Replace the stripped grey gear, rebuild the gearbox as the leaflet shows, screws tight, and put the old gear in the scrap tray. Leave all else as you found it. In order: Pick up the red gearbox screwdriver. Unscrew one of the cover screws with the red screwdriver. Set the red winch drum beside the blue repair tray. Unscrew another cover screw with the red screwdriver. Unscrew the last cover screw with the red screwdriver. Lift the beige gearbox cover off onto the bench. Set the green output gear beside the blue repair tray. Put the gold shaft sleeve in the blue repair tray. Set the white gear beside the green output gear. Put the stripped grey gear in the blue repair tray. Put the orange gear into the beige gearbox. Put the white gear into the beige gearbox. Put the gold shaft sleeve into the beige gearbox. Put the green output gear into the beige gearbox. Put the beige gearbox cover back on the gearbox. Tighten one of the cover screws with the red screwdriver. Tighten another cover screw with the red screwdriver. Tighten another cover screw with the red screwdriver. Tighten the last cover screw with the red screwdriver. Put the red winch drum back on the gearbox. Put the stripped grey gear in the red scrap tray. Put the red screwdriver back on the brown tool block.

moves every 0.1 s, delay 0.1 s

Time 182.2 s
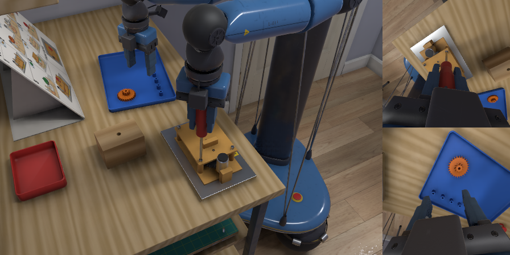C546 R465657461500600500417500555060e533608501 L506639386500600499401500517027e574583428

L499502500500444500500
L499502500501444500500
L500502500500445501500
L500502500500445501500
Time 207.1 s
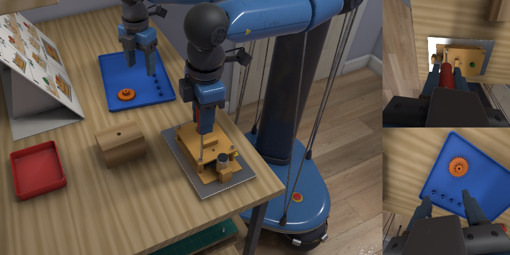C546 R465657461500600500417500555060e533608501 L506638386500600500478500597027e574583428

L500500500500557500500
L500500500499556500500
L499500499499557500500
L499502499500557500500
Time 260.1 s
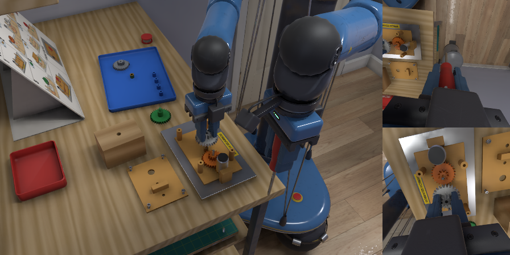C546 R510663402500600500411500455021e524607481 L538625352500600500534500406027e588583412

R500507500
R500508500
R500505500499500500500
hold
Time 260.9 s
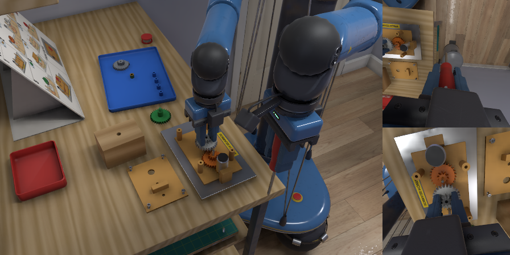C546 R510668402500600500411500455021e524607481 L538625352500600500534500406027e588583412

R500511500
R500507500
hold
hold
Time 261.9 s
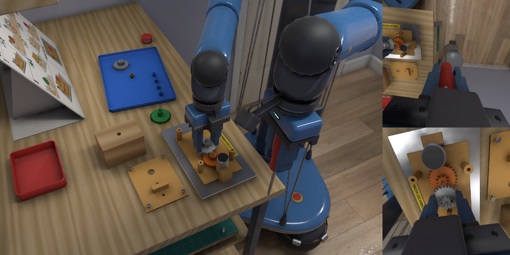C546 R510672402500600500411500455042e524607481 L538625352500600500534500406027e588583412

R501494500
R501483501
R497478505500500500488
R491480513
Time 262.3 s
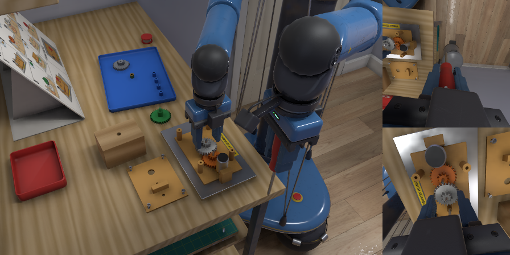C546 R510667402500600499411500455042e524607481 L538625352500600500534500406027e588583412

R482488525
R471498539
R465504548
R463506552
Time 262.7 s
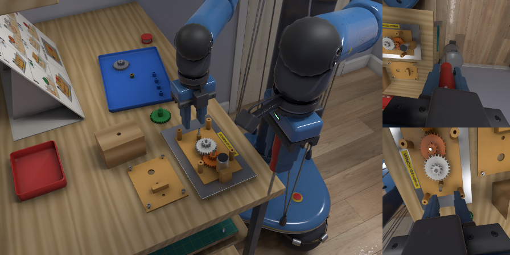C546 R500663416500600499411500455030e525608490 L538625352499600500534500406027e588583412

R463506553
R463505552
R463504552
R462505552
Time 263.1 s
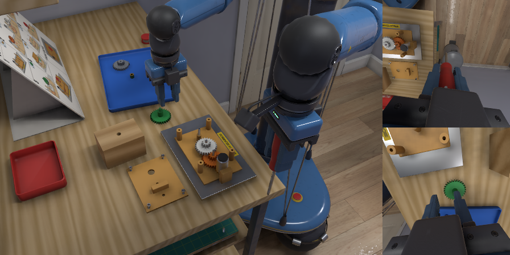C546 R483665439501600499411500455030e530608502 L538625352499600500534500406027e588583412

R462506552
R462506552
R463506553
R464505554
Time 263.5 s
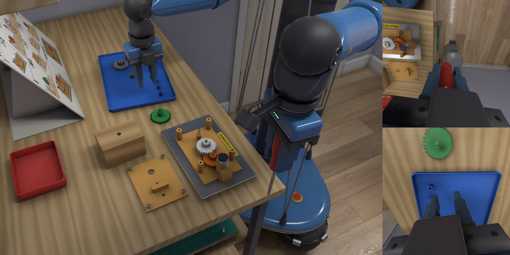C546 R466668462501600499411500455030e535608503 L538625352499600500534500406027e588583412

R469504548
R477504537
R486503523
R494500510
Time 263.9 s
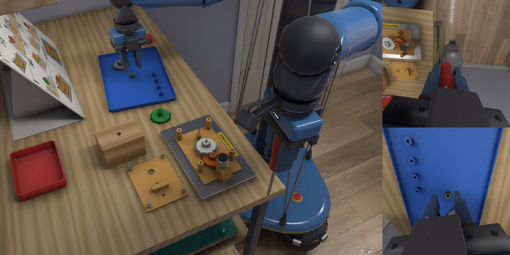C546 R455670480501600499410500455030e533608499 L538625352500600500534500406027e588583412

hold
R500500500
hold
hold
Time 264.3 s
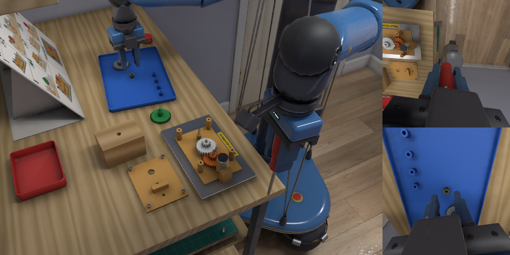C546 R454670482500600500411500455030e532609498 L538625352500600500534500406027e588583412

R500515500
R500528500
R500523500
R500513500
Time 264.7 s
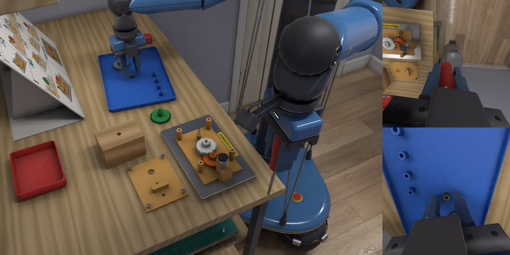C546 R454677482500600500411500455030e531609498 L538625352500600500534500406027e588583412

R500505500
R500501500
hold
R500500501500500500470
hold
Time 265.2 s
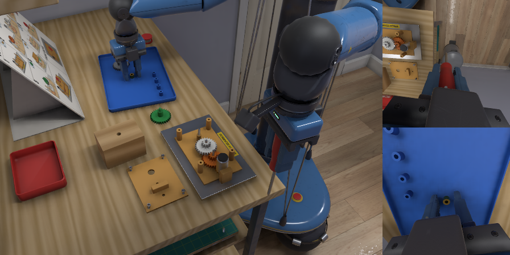C546 R454680482500600500411500455030e531609498 L538625352500600500534500406027e588583412

hold
hold
R500499500
hold
hold
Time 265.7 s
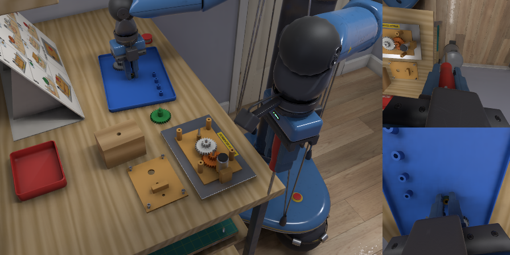C546 R454680482500600500411500455012e531609498 L538625352500600500534500406027e588583412

hold
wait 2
R500489500
R501479499
R506476491
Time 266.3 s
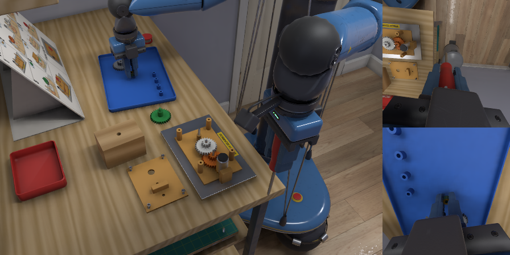C546 R453676482500600500410500455012e531609498 L538625352500600500534500406027e588583412

R512478481
R521485467
R528492454
R533494449
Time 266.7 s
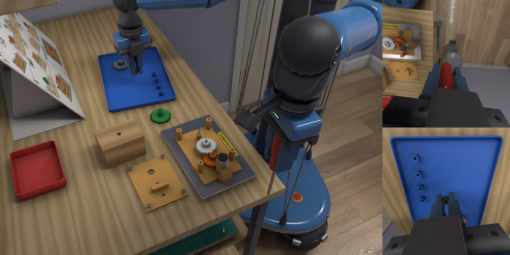C546 R461668470500600500410500455012e534608500 L538625352500600500534500406027e588583412

R535494449
R535493449
R536492449
R536492449
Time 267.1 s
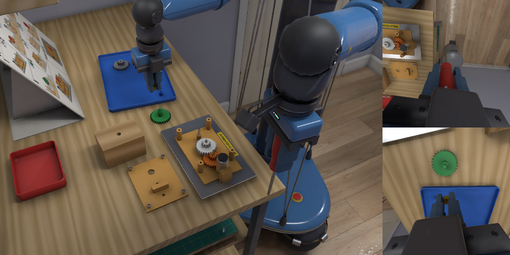C546 R476665447499600501411500455012e534608504 L538625352500600500534500406027e588583412

R535493449
R535494449
R536495449
R536495448
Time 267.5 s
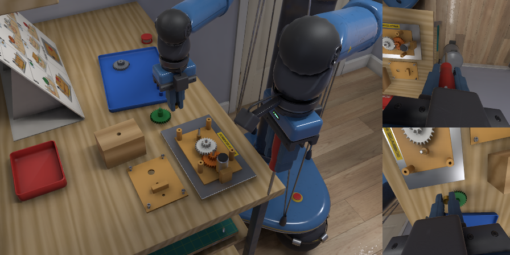C546 R492662425499600500411499455012e527609498 L538625352500600500534500406027e588583412

R536493448
R535492450
R532494453
R524503464
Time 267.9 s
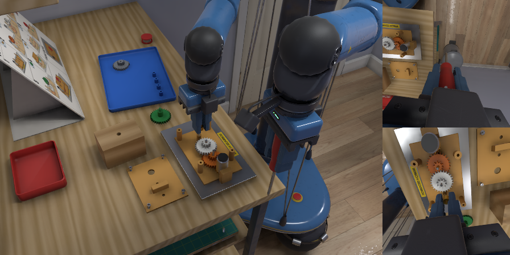C546 R508660403499600500411500455012e524608483 L538625352500600500534500406027e588583412

R516511477
R507513489
R501510497
R500505500
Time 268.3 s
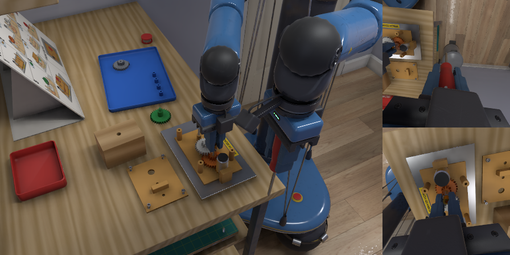C546 R514664394500600500410500455012e524605474 L538625352499600500534500406027e588583412

hold
hold
R500500500
hold
R500502501
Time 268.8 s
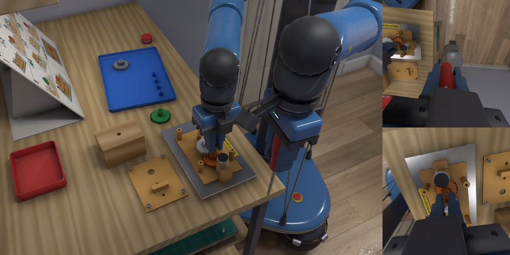C546 R514665394500600500411500455012e524605474 L538625352500600500534500406027e588583412

R500504501
R500506500
R500508500
hold
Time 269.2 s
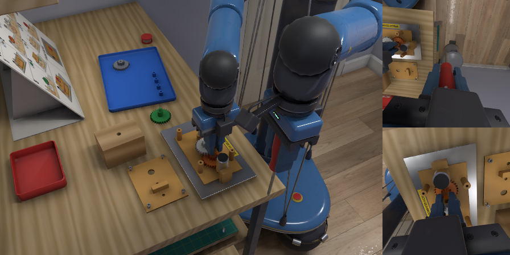C546 R514667394500600500411500455012e524605474 L538625352500600500534500406027e588583412

hold
R500500500
hold
R500501500
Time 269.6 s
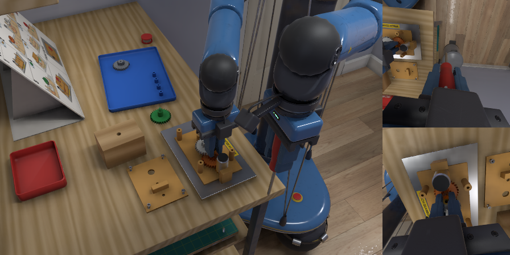C546 R514668394500600500411500455012e524605474 L538625352500600500534500406027e588583412

R500505500
R500509500
R500507500
hold
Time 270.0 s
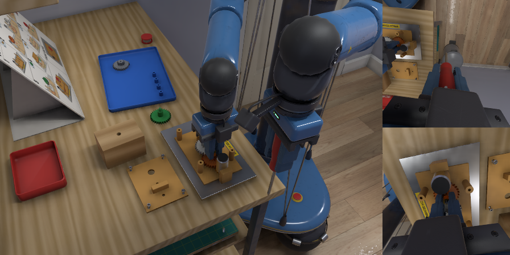C546 R514671394500600500411500455012e524605473 L538625352500600500534500406027e588583412

hold
R500500500500500500518
hold
hold
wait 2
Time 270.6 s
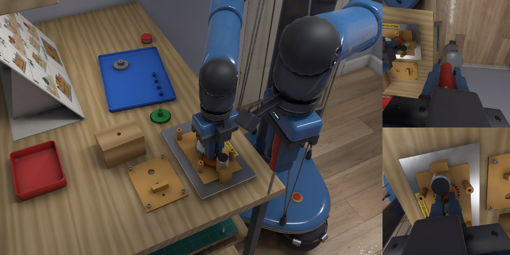C546 R514671394500600500411500455019e524605473 L538625352500600500534500406027e588583412

hold
R500494500
R500485500
R497481505500500500504
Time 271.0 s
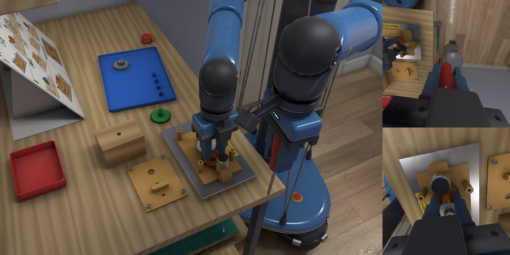C546 R514670394500600500411500455030e524605473 L538625352500600500534500406027e588583412

R491482513
R481489525
R469499538
R461506548
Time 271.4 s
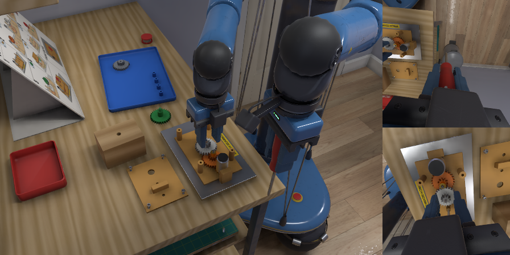C546 R509663400500600500411500455032e523607479 L538625352499600500534500406027e588583412

R459507551
R459507551
R460508550
R465508544
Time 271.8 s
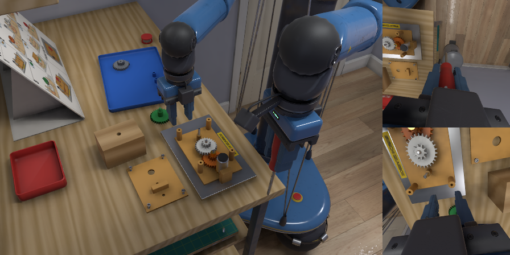C546 R491666422501600499411500455034e525609494 L538625352500600500534500406027e588583412

R473507534
R482504521
R492502509
hold
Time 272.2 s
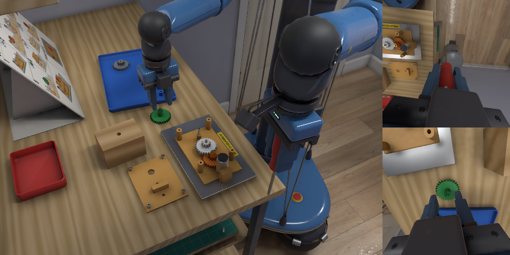C546 R479668437501600499411500455034e529609500 L538625352499600500534500406027e588583412

hold
hold
hold
R500514500
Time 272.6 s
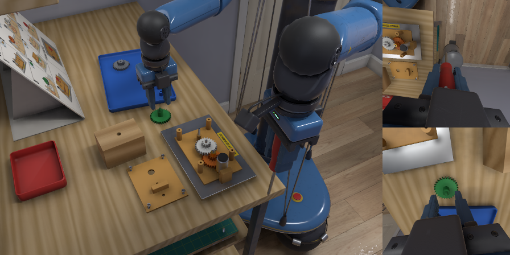C546 R479669437500600500411500455034e529609500 L538625352500600500534500406027e588583412

R500528500
R500524500
R500513500
R500505500
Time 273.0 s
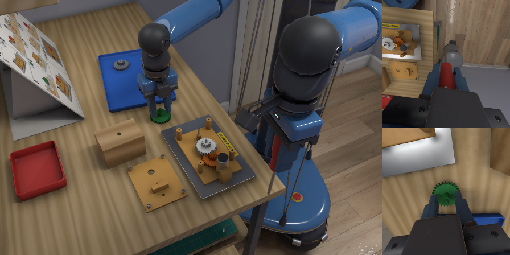C546 R479677437500600500411500455034e528609499 L538625352500600500534500406027e588583412

hold
hold
R500500501500500500466
R500500501
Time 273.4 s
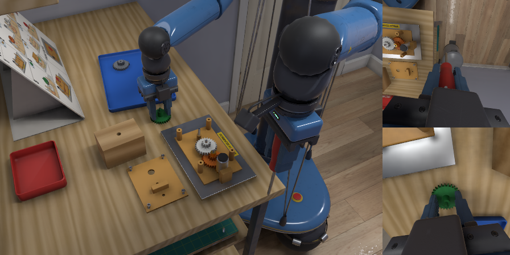C546 R479679437500600500411500455034e528609499 L538625352500600500534500406027e588583412

hold
hold
hold
hold
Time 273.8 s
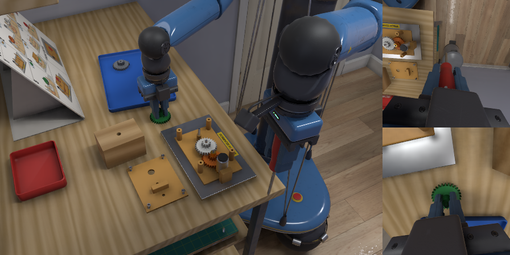C546 R479679437500600500411500455015e528609499 L538625352500600500534500406027e588583412

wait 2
R500489500
R502478499
R509473492
R518473483
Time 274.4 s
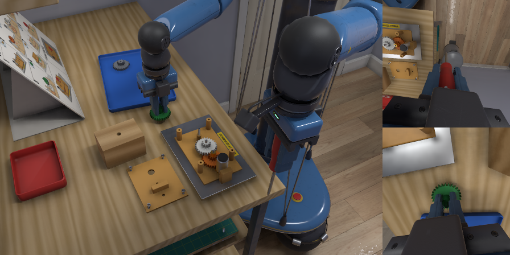C546 R479674437500600500411500455015e529609500 L538625352500600500534500406027e588583412

R530475470
R540479461
R542481458
R540483460
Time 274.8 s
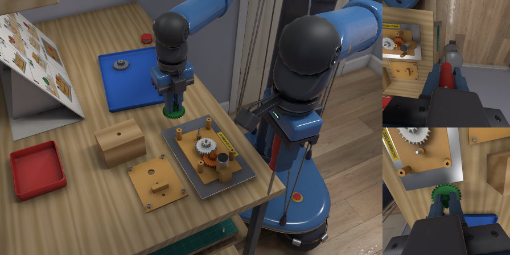C546 R491663425499600500411500455015e527609497 L538625352500600500534500406027e588583412

R530494470
R519505482
R508510492
R502510498
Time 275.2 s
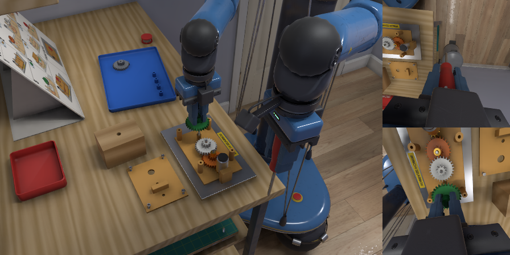C546 R505660412500600500410500455015e525608489 L538625352500600500534500406027e588583412

R500506500
hold
hold
hold
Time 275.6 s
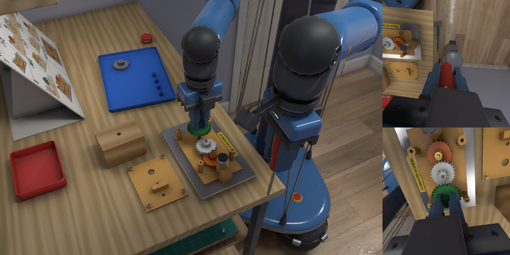C546 R505663411500600500411500455015e525608489 L538625352500600500534500406027e588583412

R500501500500499500500
R500504500
R500507500
R500508500
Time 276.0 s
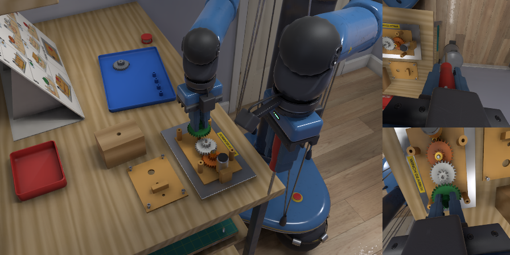C546 R505664411500600500411500455015e525608488 L538625352500600500534500406027e588583412

R500505500
hold
hold
hold
R500505500
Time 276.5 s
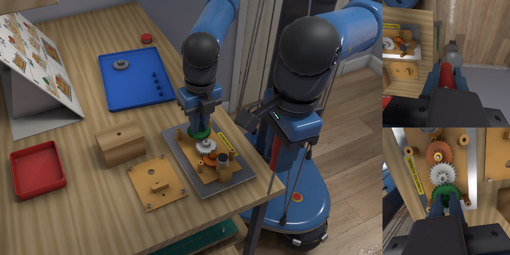C546 R505666411500600500411500455015e525608489 L538625352500600500534500406027e588583412

R500509500
R500507500
hold
hold
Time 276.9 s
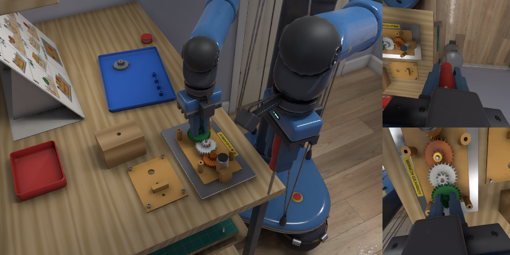C546 R505669411500600500411500455015e525608488 L538625352500600500534500406027e588583412

R500501500500500500519
hold
hold
hold
hold
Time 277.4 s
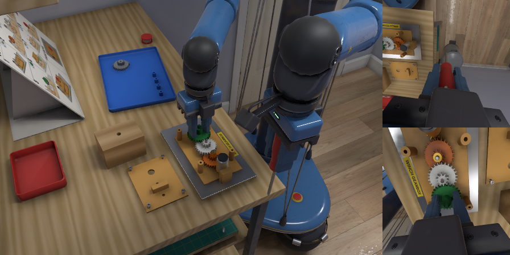C546 R505669411500600500411500455033e525608488 L538625352500600500534500406027e588583412

hold
R500493501
R500481501
R498476496500504500496
